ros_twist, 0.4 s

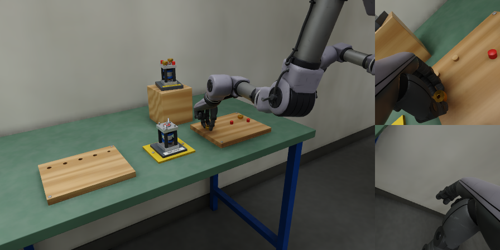R 612 -204 945, 4 -22 -97, 99 -12 7, 96, tips 15 -12 123, 26 105 124, 5 106 125, -16 106 122, -40 102 103. L 499 347 894, 0 0 -100, -99 -13 0, 18, tips 15 -29 124, 22 -62 125, 5 -63 125, -11 -40 61, -27 -38 56. Base. Camera -517 721 1365, 88 -25 -40, -28 -96 -3

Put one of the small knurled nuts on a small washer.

right_twist: {linear: {x: 0.000, y: 0.000, z: 0.000}, angular: {x: 0.00, y: 0.00, z: 0.00}}
right_gripper: {position: 0.096}
right_thumb: {thumb_x: 0.000, thumb_y: 0.000, thumb_z: 0.000}
right_index: {index_x: 0.000, index_y: 0.000, index_z: 0.000}
right_middle: {middle_x: 0.000, middle_y: 0.000, middle_z: 0.000}
right_ring: {ring_x: 0.000, ring_y: 0.000, ring_z: 0.000}
right_little: {little_x: 0.000, little_y: 0.000, little_z: 0.000}
left_twist: {linear: {x: -0.001, y: 0.000, z: 0.032}, angular: {x: 0.00, y: 0.00, z: 0.00}}
left_gripper: {position: 0.004}
left_thumb: {thumb_x: 0.000, thumb_y: 0.000, thumb_z: 0.000}
left_index: {index_x: 0.000, index_y: 0.000, index_z: 0.000}
left_middle: {middle_x: 0.000, middle_y: 0.000, middle_z: 0.000}
left_ring: {ring_x: 0.000, ring_y: -0.003, ring_z: -0.012}
left_little: {little_x: 0.000, little_y: -0.003, little_z: -0.005}
cmd_vel: {linear: {x: 0.000, y: 0.000}, angular: {z: 0.000}}
